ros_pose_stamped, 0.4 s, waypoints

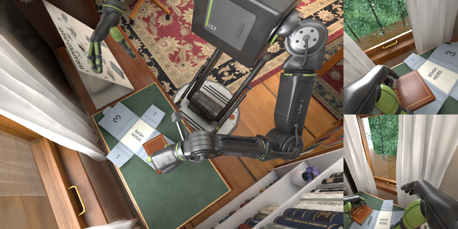R 429 -153 304, 24 60 -76, 97 -18 17, 96, tips 15 -12 123, 21 106 124, 4 106 125, -13 107 122, -28 104 102. L 525 103 82, -9 -29 -95, -95 31 -1, 57, tips 15 3 125, 14 -92 126, 6 -45 63, -11 -42 56, -22 -42 51. Base. Camera 601 245 798, -28 -28 -92, -67 75 -2
right_pose: {position: {x: 0.4288, y: -0.1534, z: 0.3039}, orientation: {x: -0.702, y: -0.623, z: -0.308, w: 0.153}}
right_gripper: {position: 0.0960}
right_thumb: {thumb_x: 0.0150, thumb_y: -0.0121, thumb_z: 0.1231}
right_index: {index_x: 0.0211, index_y: 0.1057, index_z: 0.1242}
right_middle: {middle_x: 0.0040, middle_y: 0.1064, middle_z: 0.1253}
right_ring: {ring_x: -0.0125, ring_y: 0.1067, ring_z: 0.1216}
right_little: {little_x: -0.0281, little_y: 0.1044, little_z: 0.1022}
left_pose: {position: {x: 0.5252, y: 0.1027, z: 0.0820}, orientation: {x: 0.582, y: -0.798, z: 0.094, w: 0.124}}
left_gripper: {position: 0.0566}
left_thumb: {thumb_x: 0.0150, thumb_y: 0.0029, thumb_z: 0.1250}
left_index: {index_x: 0.0144, index_y: -0.0920, index_z: 0.1255}
left_middle: {middle_x: 0.0062, middle_y: -0.0453, middle_z: 0.0628}
left_ring: {ring_x: -0.0105, ring_y: -0.0424, ring_z: 0.0561}
left_little: {little_x: -0.0220, little_y: -0.0415, little_z: 0.0508}
base: {forward: 0.0000, left: 0.0000, turn_left: 0.000}

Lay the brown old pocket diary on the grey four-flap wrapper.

right_pose: {position: {x: 0.4287, y: -0.1536, z: 0.3041}, orientation: {x: -0.702, y: -0.623, z: -0.308, w: 0.153}}
right_thumb: {thumb_x: 0.0149, thumb_y: -0.0120, thumb_z: 0.1231}
right_index: {index_x: 0.0211, index_y: 0.1056, index_z: 0.1242}
right_middle: {middle_x: 0.0039, middle_y: 0.1063, middle_z: 0.1253}
right_ring: {ring_x: -0.0126, ring_y: 0.1067, ring_z: 0.1216}
right_little: {little_x: -0.0281, little_y: 0.1043, little_z: 0.1022}
left_pose: {position: {x: 0.5240, y: 0.0509, z: 0.0799}, orientation: {x: 0.397, y: -0.905, z: 0.065, w: 0.139}}
left_gripper: {position: 0.0410}
left_thumb: {thumb_x: 0.0153, thumb_y: -0.0144, thumb_z: 0.1261}
left_index: {index_x: 0.0155, index_y: -0.0735, index_z: 0.1257}
left_middle: {middle_x: 0.0062, middle_y: -0.0446, middle_z: 0.0625}
left_ring: {ring_x: -0.0103, ring_y: -0.0423, ring_z: 0.0562}
left_little: {little_x: -0.0213, little_y: -0.0407, little_z: 0.0514}
base: {forward: 0.0000, left: 0.0002, turn_left: 0.000}
